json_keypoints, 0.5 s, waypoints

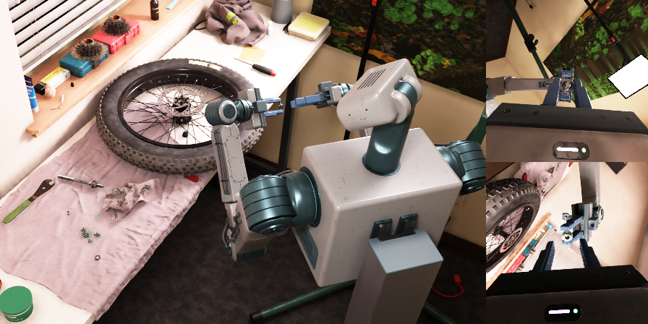R 577 -34 253, 4 100 -7, -68 7 73, 44. L 579 28 249, 30 -91 -29, 73 2 69, 24. Camera -786 614 1435, 68 -25 -69, -29 -96 5
{"right": {"points": [572.5, -153.6, 260.4, 598.9, -36.3, 229.5, 555.4, -31.6, 275.6]}, "left": {"points": [543.5, 137.1, 284.5, 594.9, 28.3, 264.3, 563.2, 27.6, 234.5]}}

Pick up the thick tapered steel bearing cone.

{"right": {"points": [574.9, -109.0, 259.0, 600.3, 8.6, 228.1, 556.8, 12.9, 274.2]}, "left": {"points": [543.9, 137.0, 284.1, 586.5, 27.7, 256.8, 571.9, 27.3, 243.1]}}
